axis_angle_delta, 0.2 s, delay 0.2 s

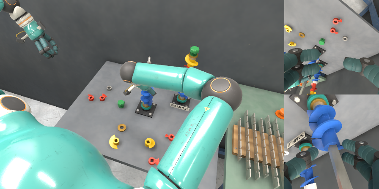R 560 45 164, 61 4 -79, 25 94 24, 37, tips 0 -30 146, 12 24 146, -12 24 146. L 404 419 279, 22 -45 -87, 71 69 -18, 32, tips 0 25 130, 12 -24 131, -12 -24 130. Base. Camera 16 -261 763, 59 36 -72, 55 -84 3

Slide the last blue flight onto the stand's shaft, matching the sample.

right position: -5.1 2.2 4.1; rotation: 0.94 -0.18 -0.28 0.1; gripper: 3.1; thumb: 0.0 0.6 -0.1; index: 0.0 -0.1 0.0; middle: 0.0 0.0 0.0
left position: 0.0 0.0 0.0; gripper: 3.3; thumb: 0.0 0.0 0.0; index: 0.0 0.0 0.0; middle: 0.0 0.0 0.0
base: 0.0 0.0 0.0
